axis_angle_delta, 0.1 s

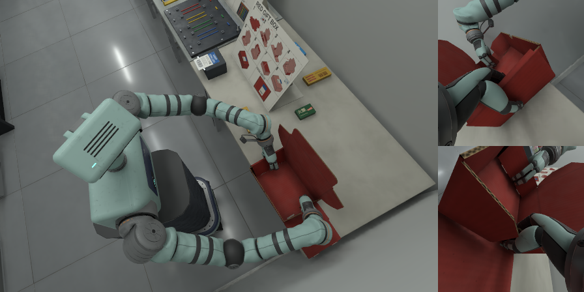R 621 -263 866, 28 0 -96, 14 99 4, 0, tips 11 34 104, 17 43 104, 7 45 104. L 545 -56 877, 2 -5 -100, -19 98 -6, 32, tips 13 -19 104, 18 -63 105, 3 -64 105. Base. Camera 350 -337 1859, 1 40 -92, 95 -29 -11

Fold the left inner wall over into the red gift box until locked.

right position: 0.0 0.0 -0.2; rotation: 0.12 0.94 0.31 0.1; gripper: 0.0; thumb: 0.7 3.2 -1.9; index: -0.1 -1.9 -1.1; middle: -0.2 -1.0 -0.5
left position: 0.0 -0.1 -0.1; rotation: -0.47 0.72 -0.50 0.1; gripper: 1.6; thumb: 0.1 -1.6 -0.4; index: -0.1 1.2 -0.2; middle: 0.0 0.3 -0.1
base: 0.0 0.0 0.0
